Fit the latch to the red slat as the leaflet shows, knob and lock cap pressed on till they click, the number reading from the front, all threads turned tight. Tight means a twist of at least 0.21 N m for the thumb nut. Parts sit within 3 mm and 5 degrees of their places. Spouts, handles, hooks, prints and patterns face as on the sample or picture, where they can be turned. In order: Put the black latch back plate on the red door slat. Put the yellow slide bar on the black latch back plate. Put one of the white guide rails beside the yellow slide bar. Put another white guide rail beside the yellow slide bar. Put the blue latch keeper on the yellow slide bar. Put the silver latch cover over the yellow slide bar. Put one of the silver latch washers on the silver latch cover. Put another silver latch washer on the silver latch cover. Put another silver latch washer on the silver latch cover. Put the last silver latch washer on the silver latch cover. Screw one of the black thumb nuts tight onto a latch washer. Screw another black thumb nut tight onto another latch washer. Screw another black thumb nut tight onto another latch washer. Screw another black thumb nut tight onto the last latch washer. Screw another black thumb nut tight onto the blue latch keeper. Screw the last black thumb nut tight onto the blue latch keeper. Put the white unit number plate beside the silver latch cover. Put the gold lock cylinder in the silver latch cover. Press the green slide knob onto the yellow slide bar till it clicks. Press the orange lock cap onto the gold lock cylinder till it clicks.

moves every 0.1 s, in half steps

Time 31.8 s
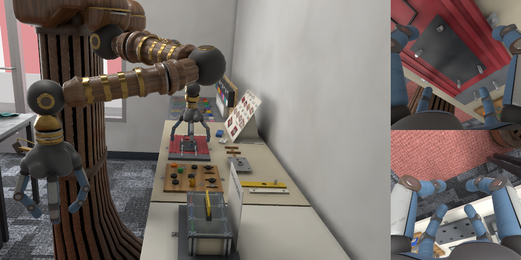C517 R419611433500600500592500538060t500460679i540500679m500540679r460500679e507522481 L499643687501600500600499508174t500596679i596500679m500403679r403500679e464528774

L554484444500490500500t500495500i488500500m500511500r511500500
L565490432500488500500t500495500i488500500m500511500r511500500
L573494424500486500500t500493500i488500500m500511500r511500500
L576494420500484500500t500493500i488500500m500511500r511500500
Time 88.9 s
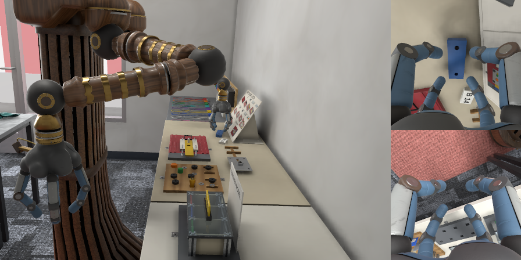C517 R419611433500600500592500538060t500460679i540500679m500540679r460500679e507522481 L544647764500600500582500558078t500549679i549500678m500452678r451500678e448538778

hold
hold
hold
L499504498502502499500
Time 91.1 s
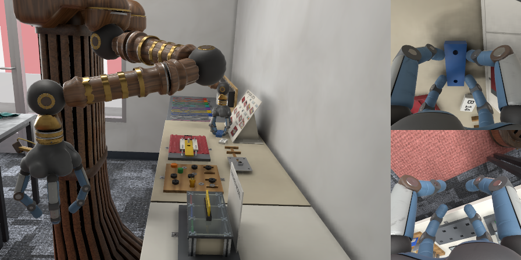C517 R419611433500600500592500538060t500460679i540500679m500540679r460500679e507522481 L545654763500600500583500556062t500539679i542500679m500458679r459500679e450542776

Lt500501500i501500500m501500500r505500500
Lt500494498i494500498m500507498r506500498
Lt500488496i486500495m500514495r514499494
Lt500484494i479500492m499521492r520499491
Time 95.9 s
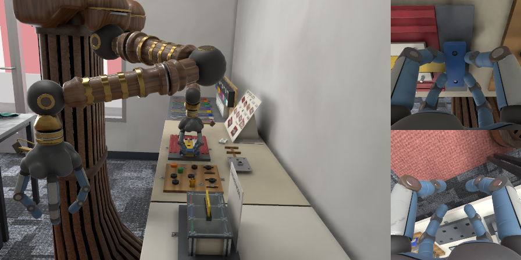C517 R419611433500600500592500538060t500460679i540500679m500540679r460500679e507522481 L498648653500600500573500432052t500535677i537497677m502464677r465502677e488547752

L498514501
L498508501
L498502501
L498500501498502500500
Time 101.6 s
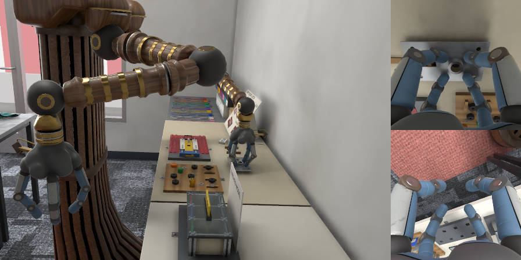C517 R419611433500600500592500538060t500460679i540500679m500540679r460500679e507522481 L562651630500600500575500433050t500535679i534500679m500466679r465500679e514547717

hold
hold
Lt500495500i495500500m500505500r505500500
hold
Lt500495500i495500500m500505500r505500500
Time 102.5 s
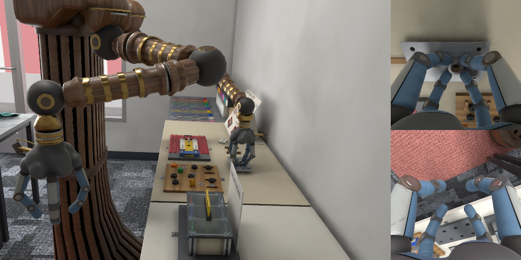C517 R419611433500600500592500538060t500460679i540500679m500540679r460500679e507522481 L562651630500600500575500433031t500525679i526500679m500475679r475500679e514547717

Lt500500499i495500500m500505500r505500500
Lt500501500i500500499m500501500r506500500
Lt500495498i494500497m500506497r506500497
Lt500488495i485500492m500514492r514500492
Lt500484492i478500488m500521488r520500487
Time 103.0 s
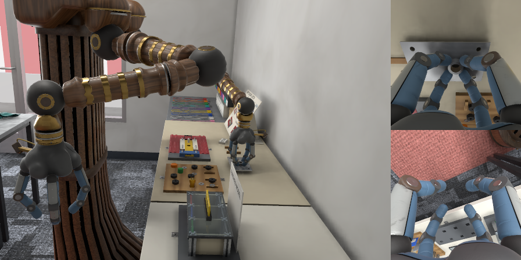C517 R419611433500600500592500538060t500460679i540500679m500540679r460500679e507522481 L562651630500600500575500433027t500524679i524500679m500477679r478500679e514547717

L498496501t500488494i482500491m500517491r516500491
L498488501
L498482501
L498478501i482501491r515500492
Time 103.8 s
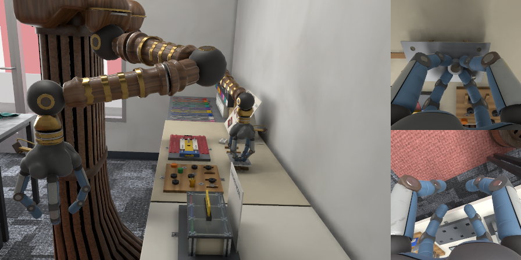C517 R419611433500600500592500538060t500460679i540500679m500540679r460500679e507522481 L561645631500600500575500433026t500523678i524500679m500477678r478500678e514544720

L468472527t500484491i475500486m500523487r521500488
L456476536
L445480546
L437482554
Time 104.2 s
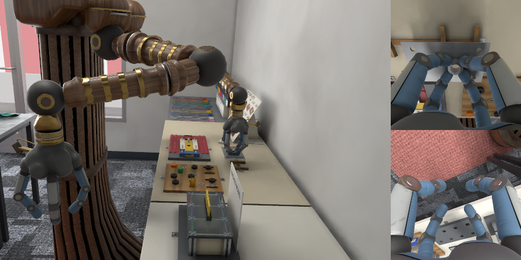C517 R419611433500600500592500538060t500460679i540500679m500540679r460500679e507522481 L552640638501600500575500433026t500523678i524499679m500477678r478500678e509540730

L429484560
L421486567e449496570
L416486569
L414484569
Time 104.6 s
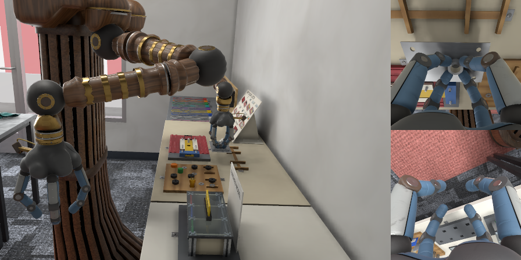C517 R419611433500600500592500538060t500460679i540500679m500540679r460500679e507522481 L537637651501600500575500433026t500523678i524499679m500477678r478500678e497538746

L416484569
L416486569
L419486568
L421486567
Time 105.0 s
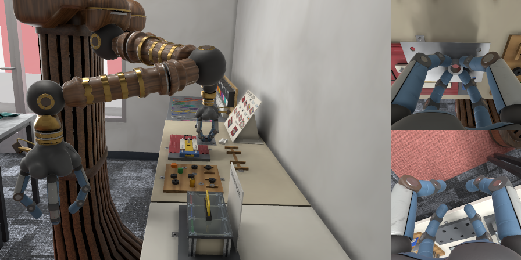C517 R419611433500600500592500538060t500460679i540500679m500540679r460500679e507522481 L517634667501600500575499433026t500523678i524499679m500477678r478500678e482534761

L424488563
L432490557
L443496547
L452504541
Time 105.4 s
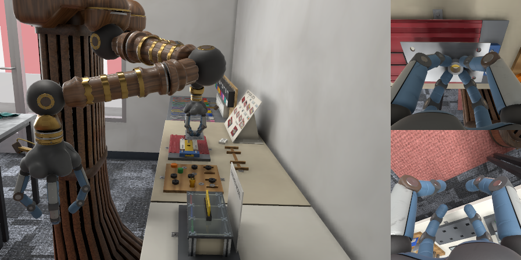C517 R419611433500600500592500538060t500460679i540500679m500540679r460500679e507522481 L502632679501600500575500433026t500523678i524499679m500477678r478500678e467529772

L463512532
L474520522
L484522513
L495522505
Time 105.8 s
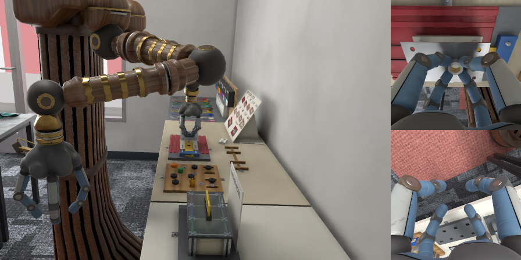C517 R419611433500600500592500538060t500460679i540500679m500540679r460500679e507522481 L496636685500600500575500433026t500523678i524499679m500477678r478500678e460529775

L498516501
L498506501
hold
hold
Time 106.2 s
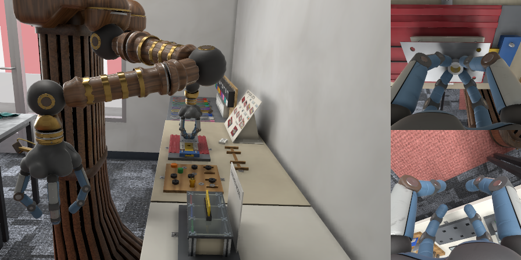C517 R419611433500600500592500538060t500460679i540500679m500540679r460500679e507522481 L496638685500600500575500433026t500523678i524499679m500477678r478500678e460531775

L498502500502500499500e500512500
L499508498503500497500t500484491i475502486r520500489e503516497
L499510498
L498508500
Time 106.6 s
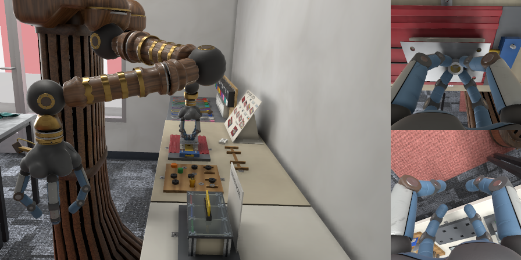C517 R419611433500600500592500538060t500460679i540500679m500540679r460500679e507522481 L496640684501600501575500433026t500523678i524499679m500477678r478500678e460533774

L496512501
L498514501
L498516501
L498516501
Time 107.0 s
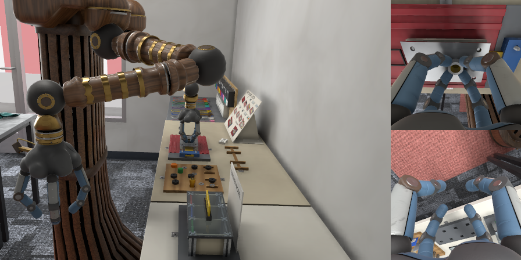C517 R419611433500600500592500538060t500460679i540500679m500540679r460500679e507522481 L496644684501600501575500433026t500523678i524499679m500477678r478500678e460535774

L498516501
L498516501
L498512501
L500508502
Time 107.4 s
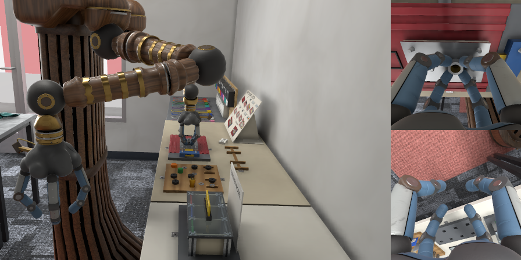C517 R419611433500600500592500538060t500460679i540500679m500540679r460500679e507522481 L496647684501600501575500433025t500523678i524499679m500477678r478500678e460538773

hold
Lt500483491i475501486m501523487r519500490
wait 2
Lt500491496i487500494m500512494r510500495
Lt500501500i499500500m500501500r501500500
Li501500500m500499500r499500500
L498502501t500502500i501500500m500499500r499500500
Lt500502499i502500499m500498499r498500499
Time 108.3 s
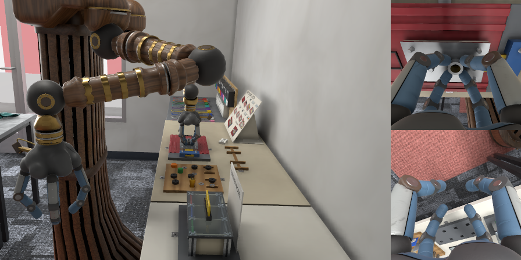C517 R419611433500600500592500538060t500460679i540500679m500540679r460500679e507522481 L496647684501600501575500433030t500525678i526499679m500475679r476499678e460538773

Lt500502500i502500500m500498500r497500500
Lt500508500i508501500m500491500r490500500
Lt500510501i509501500m500490501r489501501
Lt500510501i509501500m500490501r489501501
Li503500500m500493501r492501501
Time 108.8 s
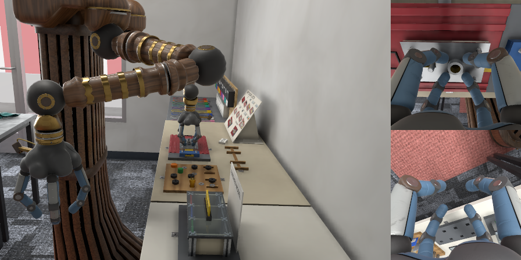C517 R419611433500600500592500538060t500460679i540500679m500540679r460500679e507522481 L496647684501600501575500433047t500534678i534500679m500467678r468500678e460538773

L500498502t500502500i499500500m500497500r496500501
L500492502t500495498i491500497m500508497r507500498
L498482501t500487495i483500493m500519493r518500493
L498476501t500483493i478500489m500524489r524500489
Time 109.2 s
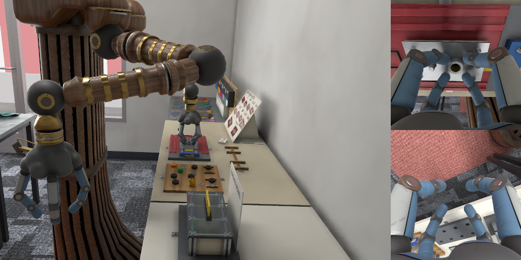C517 R419611433500600500592500538060t500460679i540500679m500540679r460500679e507522481 L496645684501600501575500433038t500530676i527500676m500472676r472500676e460537773

L498478501t500504503i506500503m500495503r495500503
L496486501t500509505
hold
hold
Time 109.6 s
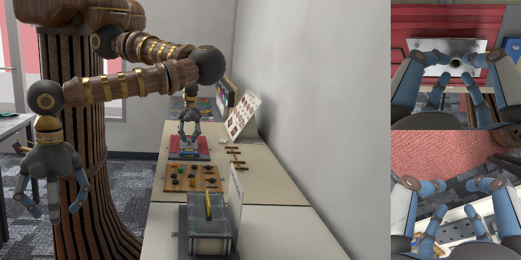C517 R419611433500600500592500538060t500460679i540500679m500540679r460500679e507522481 L496642684501600501575500433043t500532679i531500678m500469678r469500678e460535774

hold
Lt500504502i507500502m500495502r494500502
Lt500522506i525500506m500477506r470500507
Lt500550507i575500501m500454506r424500500
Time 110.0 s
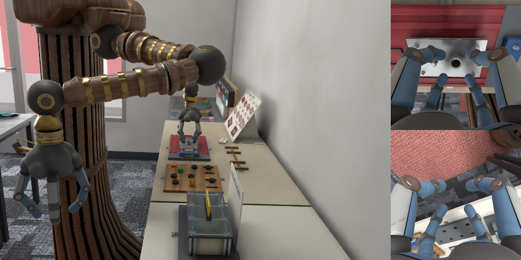C517 R419611433500600500592500538060t500460679i540500679m500540679r460500679e507522481 L496642684501600501575500433073t500547684i548500683m500455683r449500685e460535774

Lt500558501i598500482m500442500r403500481
Lt500544496i581500474m500450496r421500473
Lt500529493m500464493r458500477
Lt500516495i517500488r482500487
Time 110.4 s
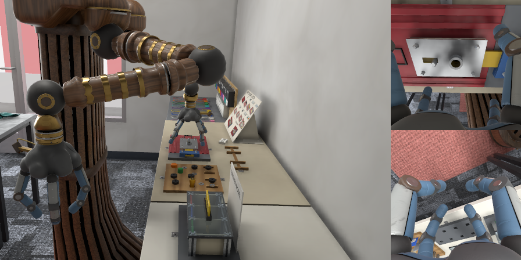C517 R419611433500600500592500538060t500460679i540500679m500540679r460500679e507522481 L496642684501600501575500433183t500601682i639500664m500399682r361500663e460535774

Lt500509497i507500494
Lt500505498
hold
Lt500498500m500501500
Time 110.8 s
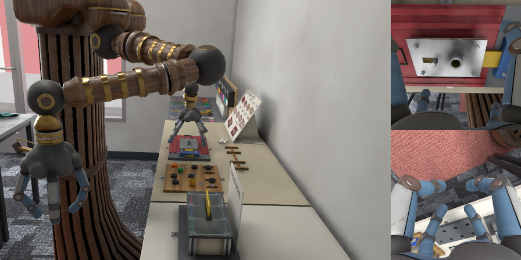C517 R419611433500600500592500538060t500460679i540500679m500540679r460500679e507522481 L496642684501600501575500433195t500611678i642500661m500391679r354500657e460535774

L498496500t500489500m500506500
L499490498t500486501m500512500
L500484494500502500500t500489500m500512500
L497482489t500493500m500511500
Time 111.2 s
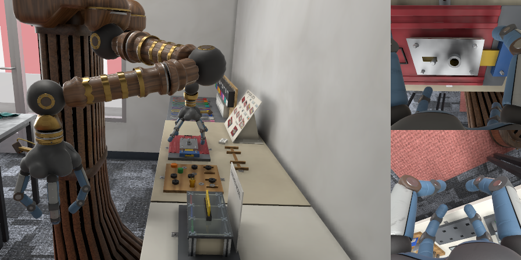C517 R419611433500600500592500538060t500460679i540500679m500540679r460500679e507522481 L496640683501600501574500433173t500596679i642500661m500404679r354500657e461534774

L495484480500502500500t500495500m500511500
L497486472500504500500t500495500m500511500
L497490462t500494500m500511500
L497496456500504500500t500493500m500511500
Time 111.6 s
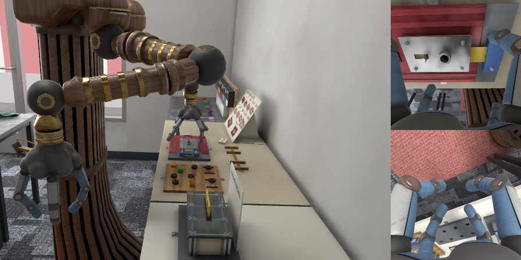C517 R419611433500600500592500538060t500460679i540500679m500540679r460500679e507522481 L496637676501600501573500431152t500589679i642500661m500417679r354500657e466535771

L496500451500506500500t500492500m500511500
L495500445498506500500t500492500m500512500
L495502439498506500500t500492500m500512500
L494504434500508502500t500492500m500512500
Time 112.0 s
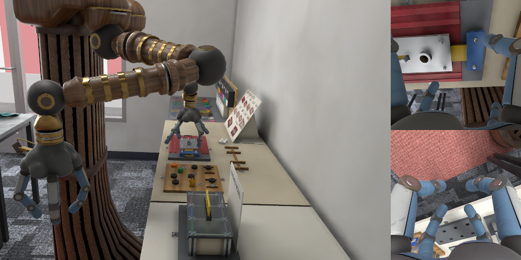C517 R419611433500600500592500538060t500460679i540500679m500540679r460500679e507522481 L495638663501600501569500428128t500579679i642500661m500431679r354500657e477540763

L495506433500508502500t500492500m500512500
L496506433498508500500t500492500m500512500
L496506435498508500500t500491500m500512500e545536445
L494506434500508500500t500489500m500513500
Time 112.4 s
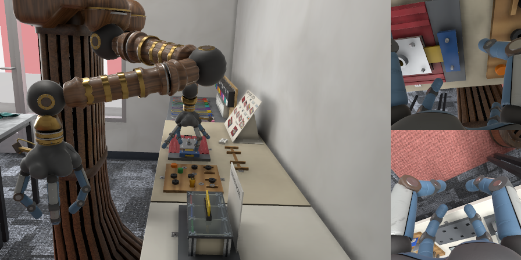C517 R419611433500600500592500538060t500460679i540500679m500540679r460500679e507522481 L495639648500600501565500424103t500568679i642500661m500445679r354500657e489548751

L495504433500508500500t500488500m500513497
L495504433498508500500t500488500m500513492
L494506434498506500500t500487500m500511489
L495506437498506500500t500487499m500511487
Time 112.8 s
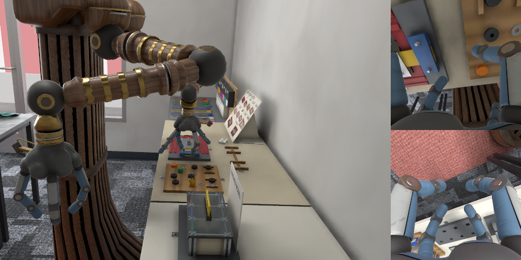C517 R419611433500600500592500538060t500460679i540500679m500540679r460500679e507522481 L494641633500600501560501420070t500552679i642500661m500462670r354500657e499554737

L496506441498508500500t500487493m500511491
L495508445498506500500t500488488m500510495
L496510451500504500500t500489487m500503499
L496512458500504500500t500488491m500503500e515522456
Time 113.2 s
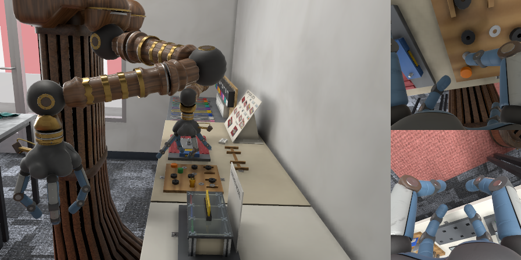C517 R419611433500600500592500538060t500460679i540500679m500540679r460500679e507522481 L494643621500600501557501418044t500535666i642500661m500471663r354500657e505558724

L496516466498504500500t500490495
L496518474498504500500t500494499m500501499
L496520483t500500501i502500498m500511493r503500503
L496522491498502500500t500507502i504500496m500501500r500499500
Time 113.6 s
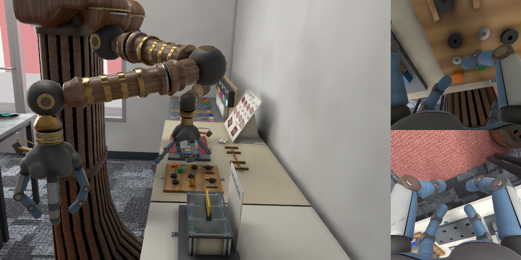C517 R419611433500600500592500538060t500460679i540500679m500540679r460500679e507522481 L493648615499600501555501416032t500529664i642500662m500477660r355500658e507562717

L499520498t500502499i504500496r500500499
L500516502t500496498r499500499
L498510501i503500497r497500497
Lr497500497
